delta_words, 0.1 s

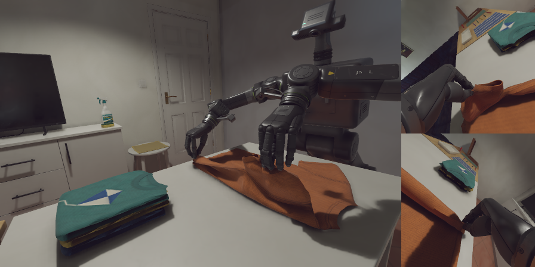R -39 247 689, -21 97 -15, -79 -25 -56, 0, tips 14 40 125, 21 51 126, 4 50 125, -12 47 122, -28 49 109. L 146 168 390, -14 98 -11, 71 18 68, 0, tips 13 -41 125, 22 -50 126, 6 -51 126, -12 -47 122, -28 -49 109. Base. Camera 293, -1 22 97, 100 7 0

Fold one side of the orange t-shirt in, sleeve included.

R right 1 down 1 away 1 tipaway 0t506540477i497476488m501489494r500500500l500501500 L right 16 down 2 away 10 tipnear 1 tipleft 1t508459476i497523488m499513493r500500500l500500500
